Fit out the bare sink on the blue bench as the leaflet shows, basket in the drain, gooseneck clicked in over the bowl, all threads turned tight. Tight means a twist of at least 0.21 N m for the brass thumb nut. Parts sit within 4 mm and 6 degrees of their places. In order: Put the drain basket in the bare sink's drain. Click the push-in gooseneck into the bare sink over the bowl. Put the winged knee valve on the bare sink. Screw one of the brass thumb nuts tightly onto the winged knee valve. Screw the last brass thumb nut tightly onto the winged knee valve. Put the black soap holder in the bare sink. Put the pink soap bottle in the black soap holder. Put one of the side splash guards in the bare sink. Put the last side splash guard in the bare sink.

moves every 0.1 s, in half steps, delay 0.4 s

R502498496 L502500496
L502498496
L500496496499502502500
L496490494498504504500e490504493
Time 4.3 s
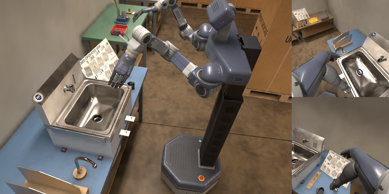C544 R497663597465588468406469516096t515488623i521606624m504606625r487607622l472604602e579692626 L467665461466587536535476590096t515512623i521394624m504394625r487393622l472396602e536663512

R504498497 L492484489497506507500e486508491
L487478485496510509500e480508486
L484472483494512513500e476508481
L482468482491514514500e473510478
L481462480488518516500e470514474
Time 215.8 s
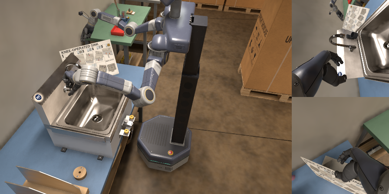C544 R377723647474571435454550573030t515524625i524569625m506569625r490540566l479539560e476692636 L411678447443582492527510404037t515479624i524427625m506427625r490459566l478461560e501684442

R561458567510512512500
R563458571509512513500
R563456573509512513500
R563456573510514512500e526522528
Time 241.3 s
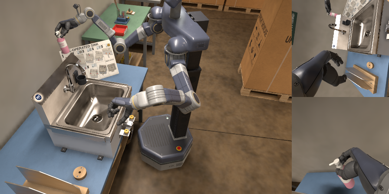C544 R368668563468550420407500537014t514533624i524558625m506565625r490543556l478542551e457706598 L469678402451582470564510424037t515479624i524427625m506427625r490459566l478461560e555684434

R505498449500492500500 B501501477
R505496449500490500500 B501501477
R506496452499490502500 L503498504 B501502478
R506498452499492502500 B501502478
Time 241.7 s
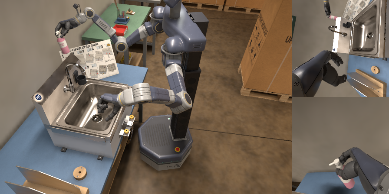C544 R368668563468550420407500537014t514533624i524558625m506565625r490543556l478542551e459704600 L457678408449582473558510419037t515479624i524427625m506427625r490459566l478461560e545684434

R506498452500492500500 B501501478
R505498453500492500500t503519494i499496499m500486493 B501501479
R504498455500492500500 B501501480
R504498455500492500500 B501501480
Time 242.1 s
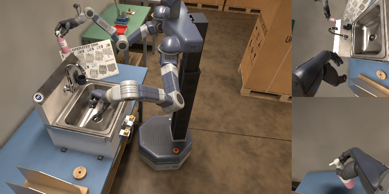C544 R368668563468550419407500537014t514533624i524558625m506565625r490543556l478542551e462702601 L446678414447582477552510415037t515479624i524427625m506427625r490459566l478461560e536684434

R506496456500492500500 B501501480
R505496458500492500500 B501502481
R504496460499494502500 B501502482
R504498460499494502500 B501501482
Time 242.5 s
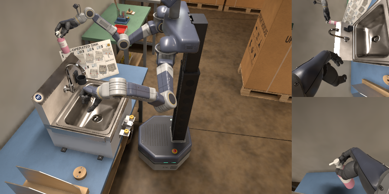C544 R368668563468550420407500537014t515533624i523558625m506565624r490543556l478542551e464700603 L436678421446582481547510412037t515479624i524427625m506427625r490459566l478461560e527684435

R505498462500494500500 B501501483
R506498465498494499500 B501501483
R506498465498494499500 B501501484
R505496467500494500500 B500501485
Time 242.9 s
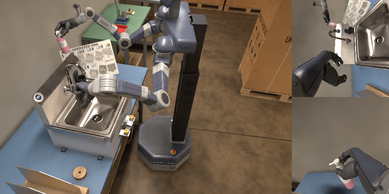C544 R368668563467550420407500538014t515533624i523558625m506565624r490543556l478542551e466698603 L428678427445582484541510409037t515479624i524427625m506427625r490459566l478461560e519684436

R505496467502494501500 B500501485
R504496469500494500500 B501501486
R505498471500494500500 B501501487
R503498475500494500500 B500500487
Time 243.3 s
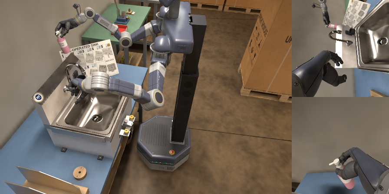C544 R368668563467550420407501538014t515533624i523558625m506565624r490543556l478542551e467696604 L421678434444582487537510407037t515479624i524427625m506427625r490459566l478461560e512684437

R503498475 B500500488
R506496478499496502500t501519493 B501501489
R506496478 B501501490
R503498479500496500500 B500501491
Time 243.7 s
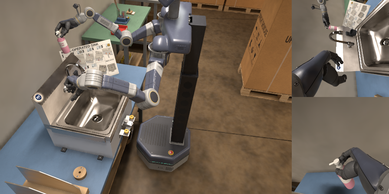C544 R368668563468551420407500537014t515533624i523558625m506565624r490543556l478542551e469694605 L415678439444582489533510406037t515479624i524427625m506427625r490459566l478461560e506684438

R502498481500496500500 B500500492
R505496485 B500500492
R506496487500498500500 B501500493
R505498489 B501501494
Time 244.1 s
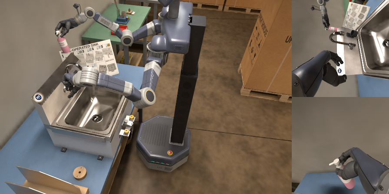C544 R368668564467550420407500538014t515533624i523558625m506565624r490543556l478542551e470693605 L411678443443582491529510405037t515479624i524427625m506427625r490459566l478461560e502684440

R503498490500498500500 B500501495
R503498490500498500500 B500500495
R505494494 B500500496
R504496500
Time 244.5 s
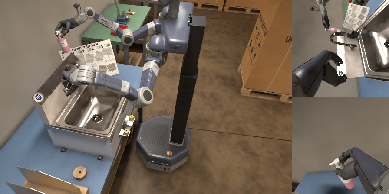C544 R368668564467550420408500538014t515533624i523558625m506565624r490543556l478542551e471692605 L408678447443582492527510404037t515479624i524427625m506427625r490459566l478461560e499684441

R504498500500498500500 B500500499
hold
hold
hold
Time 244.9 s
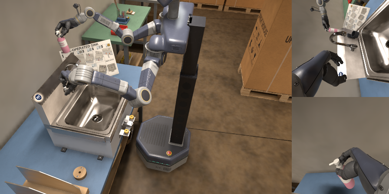C544 R368668564467550420408500538014t515533624i523558625m506565624r490543556l478542551e471692605 L407678448443582493526510404037t515479624i524427625m506427625r490459566l478461560e497684442

hold
R520510505499496502500
R538526509499494502500
R553540515499490502500
R565548516500488504500
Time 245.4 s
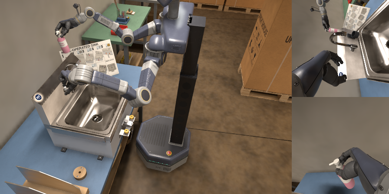C544 R368668564468551420407500538014t515533624i523558625m506565624r490543556l478542551e471691605 L406678448443582493526510404037t515479624i524427625m506427625r490459566l478461560e497684442

R574558518500486504500
R578562518499486502500
R577564520499486502500
R577564520498486504500
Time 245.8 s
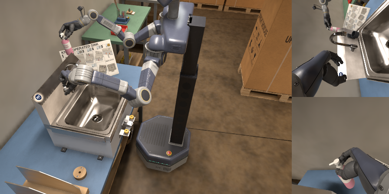C544 R375673565471550418406499533014t515533624i523558625m506565624r490543556l478542551e475701607 L406678448443582493526510404037t515479624i524427625m506427625r490459566l478461560e497684442

R576566522498486504500
R576568522499488502500
R576568522499488502500
R576568522499486502500
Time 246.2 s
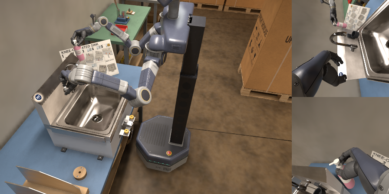C544 R391687569477549416403497524014t515533624i523558625m506565624r490543556l478542551e486719610 L406678448443582493526510404037t515479624i524427625m506427625r490459566l478461560e497684442

R574568522499486502500
R572570522498488504500
R572570522498488504500
R572572522499488502500
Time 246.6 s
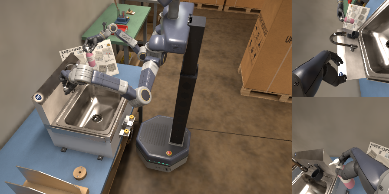C544 R408703573483548414401494516014t515533624i523558625m506565624r490543556l478542551e502733613 L406678448443582493526510404037t515479624i524427625m506427625r490459566l478461560e497684442

R569572522499488502500
R568574520496486503500
R566576521496486503500
R561578521499486502500
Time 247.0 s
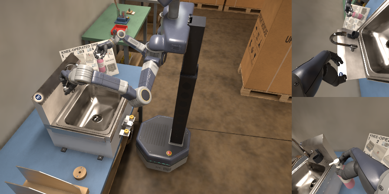C544 R424718577490547412401492507014t515533624i523558625m506565624r490543556l478542551e520741615 L406678448443582493526510404037t515479624i524427625m506427625r490459566l478461560e497684442

R555576520499484502500
R548572516496484503500
R534560512498488504500
R521550508499492502500
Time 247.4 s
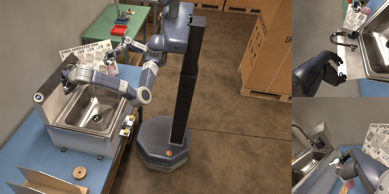C544 R440735582497545411401490498014t515533624i523558625m506565624r490543556l478542551e538745614 L406678448443582493526510404037t515479624i524427625m506427625r490459566l478461560e496684442

R511542505
R505538503
R504536502
R504534502
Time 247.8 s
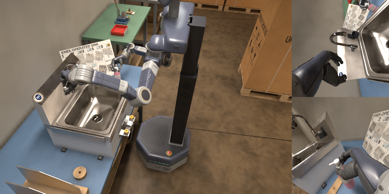C544 R450751585506544411402488487014t515533624i523558625m506565624r490543556l478542551e545745613 L406678449443582493526510404037t515479624i524427625m506427625r490459566l478461560e496684442

R504524502
R502514501
R502512501
R502510501
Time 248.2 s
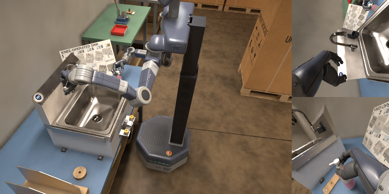C544 R451761585507544411402488486014t515533624i523558625m506565624r490543556l478542551e546745613 L406678448443582493526510404037t515479624i524427625m506427625r490459566l478461560e496684442

hold
R501500503
hold
hold
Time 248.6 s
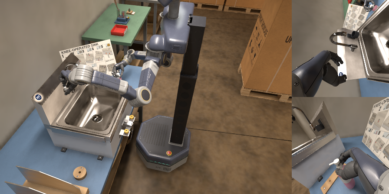C544 R451765585507544411402488486014t515533624i523558625m506565624r490543556l478542551e546745613 L406678448443582493526510404037t515479624i524427625m506427625r490459566l478461560e496684442

hold
hold
R504498502
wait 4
R504500502t501515495i500498499m499490496
Rt500505499i500499500m500497499
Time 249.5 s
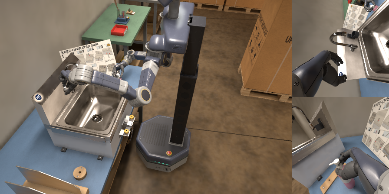C544 R451766585507544411402488486014t515533624i523558625m506565624r490543556l478542551e546745613 L406678448443582493526510404037t515479624i524427625m506427625r490459566l478461560e496684442

Rt500499500i500501500m500501500
R502500501t500498500i500502500m500502500
Rt500497500i500504500m500503500
Rt500496500i500505500m500504500
Rt500487500i501517501m500513501r500498504l500498504
Rt500487500i501520500m500513501r500499503l500499503
Ri500520500r500498507l501498506
Ri499506500m500502500r500499504
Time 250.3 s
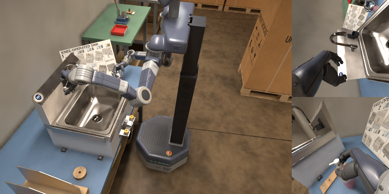C544 R451766586507544411402488486018t515530624i524560625m506567624r490543556l478542551e546745613 L407678448443582493526510404037t515479624i524427625m506427625r490459566l478461560e496684442

Ri499498500m500497500r500500504l500500503
Rr500500502l500500502
Ri500497500r500500502l500500502
Rr500500502
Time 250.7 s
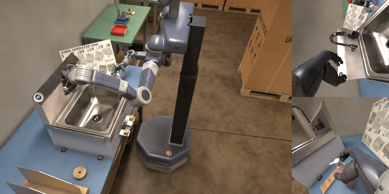C544 R451766585507544411402488486047t515518625i524580625m506581625r490542560l478540554e546745613 L406678448443582493526510404037t515479624i524427625m506427625r490459566l478461560e496684442

Rr500500502
Rr500499501
Rr500499501
R502498501
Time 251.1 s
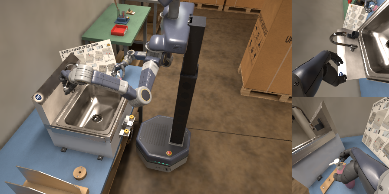C544 R451766585507544411402488486047t515516625i524578625m506578625r490541565l478539559e546745613 L406678448443582493526510404037t515479624i524427625m506427625r490459566l478461560e496684442

R503494504
R501478512
R499460520502500501500
R499444524507498503500
R501436525514498507500
R502454514524498510500
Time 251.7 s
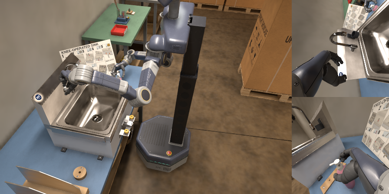C544 R452765586507544411402488486047t515516625i524578625m506578625r490540566l478539559e546745613 L406678448443582493526510404037t515479624i524427625m506427625r490459566l478461560e496684442

R504478502531498513500
R505488494533498514500
R506490492533498514500
R504492491533498514500
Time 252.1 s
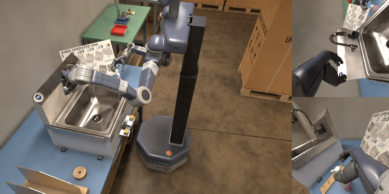C544 R451754591506552415402485484047t515516625i524578625m506578625r490540566l478539559e544745613 L406678449443582493526510404037t515479624i524427625m506427625r490459566l478461560e496684442

R505494489535498515500
R505494489535496515500
R503494488534496512500
R505496489534496512500
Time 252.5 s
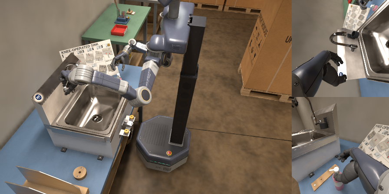C544 R451752590501573431404481478047t515516625i524578625m506578625r490540566l478539559e546745613 L406678448443582493526510404037t515479624i524427625m506427625r490459566l478461560e496684442

R506496487534496512500
R505498485534496512500
R504498487534496512500
R504498487535496510500
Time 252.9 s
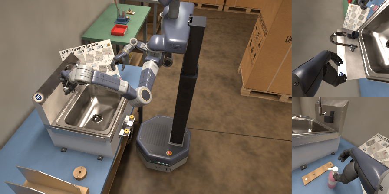C544 R452751588494588454407478470047t515516625i524578625m506578625r490540566l478539559e547745614 L406678448443582493526510404037t515479624i524427625m506427625r490459566l478461560e496684442

R505498485535496510500
R505500485535496510500
R507500486536496509500
R507500486536496509500
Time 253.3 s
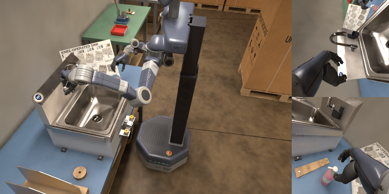C544 R452751586487597479410480461047t515516625i524578625m506578625r490540566l478539559e549744615 L406678448443582493526510404037t515479624i524427625m506427625r490459566l478461560e496684442

R504500487536494509500
R504500487536494509500
R506500487536496509500
R505502489532496507500
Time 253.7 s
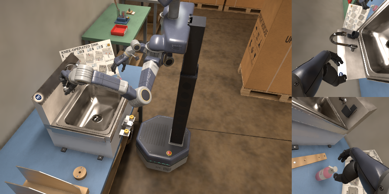C544 R452751583481598505413485454047t515516625i524578625m506578625r490540566l478539559e547745616 L406678448443582493526510404037t515479624i524427625m506427625r490459566l478461560e496684442

R504502491529496505500
R503500493522498504500
R504500497516500503500
R503498499
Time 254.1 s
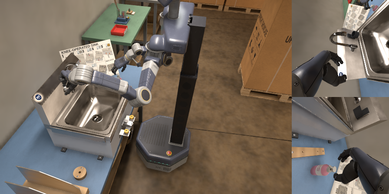C544 R453752581474591531415494448047t515516625i524578625m506578625r490540566l478539559e544745616 L406678448443582493526510404037t515479624i524427625m506427625r490459566l478461560e496684442

R502498501502500501500
hold
hold
R501516507
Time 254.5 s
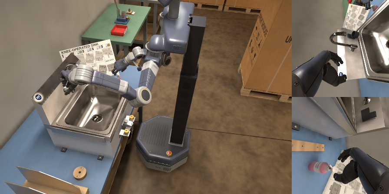C544 R453752580471585545416500446047t515516625i524578625m506578625r490540566l478539559e541745616 L406678448443582493526510404037t515479624i524427625m506427625r490459566l478461560e496684442

R499532511500502500500
R498536513
R497534512500502500500
R497534510
R497532510
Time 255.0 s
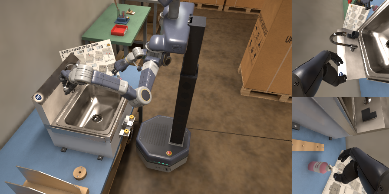C544 R453753580471585545416500446047t515516625i524578625m506578625r490540566l478539559e542745616 L406678448443582493526510404037t515479624i524427625m506427625r490459566l478461560e496684442

R497528510
R499524506
R502514505
hold
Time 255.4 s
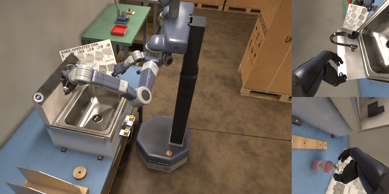C544 R452761583472585546415500447047t515516625i524578625m506578625r490540566l478539559e546745617 L406678448443582493526510404037t515479624i524427625m506427625r490459566l478461560e496684442

R502498501
Rt500504500i500496500m500496500
Rt500505500i500495500m500495500
Rm500495500
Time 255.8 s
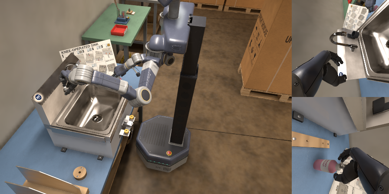C544 R451766584472585545415500448047t515516625i524578625m506578625r490540566l478539559e548744617 L406678448443582493526510404037t515479624i524427625m506427625r490459566l478461560e496684442

Rt500505500i500495500m500495500
Rt500504500i500495500m500495500
Rt500504500m500495500
Rt500505500i500495500m500495500
Rt500505500i500495500m500495500
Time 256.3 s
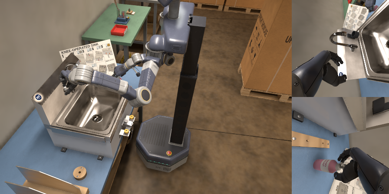C544 R451766584472585545415500447038t515520625i524573625m506573625r490540566l478539559e548744617 L406678448443582493526510404037t515479624i524427625m506427625r490459566l478461560e496684442

Rt500505500m500495500
Rt500505500i500495500m500495500
Rt500501500i500495500m500495500
Ri500497500m500498500
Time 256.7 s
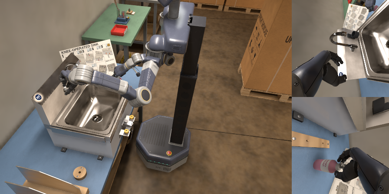C544 R451766584472585545415500447028t515524625i524568625m506567625r490540566l478539559e548744617 L406678448443582493526510404037t515479624i524427625m506427625r490459566l478461560e496684442

Rt501510497i499498499m500497498r500500499
Rt502519494i499495498m500495497r500500497l501500498
Rt503525492i499491497m499491496
Rt502522493i499490497r500500497l501500497
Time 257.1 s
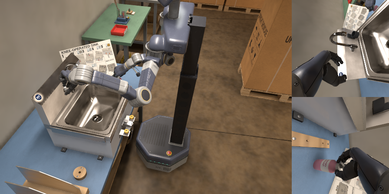C544 R451766584472585545415500447020t515528625i524563626m506562626r490540566l478539559e548744617 L406678448443582493526510404037t515479624i524427625m506427625r490459566l478461560e496684442

Ri498489496r500500497
Ri498488496m500490496l501500498
Rr500500497l500500498
R502496501
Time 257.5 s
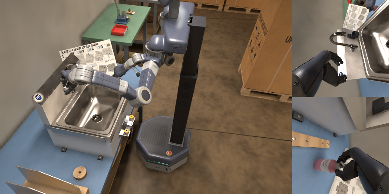C544 R451766584472585545415500447017t515530624i524564625m506562625r490540564l479539558e548744617 L406678448443582493526510404037t515479624i524427625m506427625r490459566l478461560e496684442

R502480501r500500497l500500498
R502458501
R499442497500498500500r500501498l500501498
R495434491500496500500
